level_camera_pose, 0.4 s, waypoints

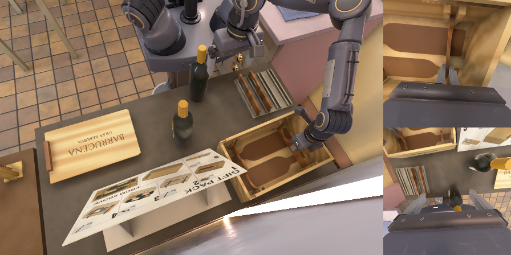R 128 501 414, 0 100 0, -94 0 -34, 110. L 417 769 263, 0 100 0, 92 0 40, 8. Base. Camera 1625, 4 92 40, 100 -4 0
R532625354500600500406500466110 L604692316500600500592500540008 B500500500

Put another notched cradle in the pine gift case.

L604695316500600500592500540000
